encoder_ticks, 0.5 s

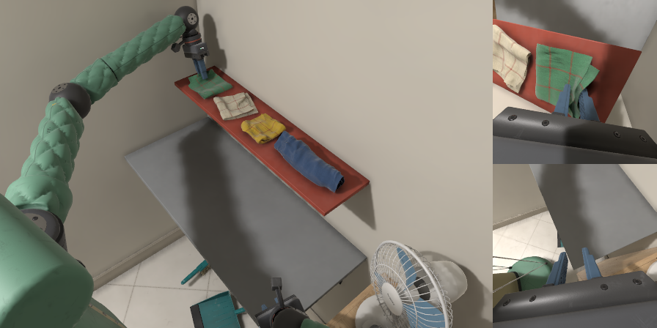R joints 105 42 -130 140 38 -34 -140, 506 -20 174, 22 57 -79, 97 -17 15, 29. L joints 77 69 -62 61 100 -103 -2, 783 788 350, 2 -37 -93, -6 93 -37, 18. Torso joints 748. Base. Camera 208 -330 1164, 39 57 -72, 82 -57 0
3239,2523,568,3646,2486,1666,458,29,2923,2835,1339,2744,3188,880,2021,18,748,0,0,2048

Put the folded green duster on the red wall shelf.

3239,2523,568,3646,2486,1666,458,29,2946,2841,1316,2757,3073,889,2000,18,748,0,0,2048
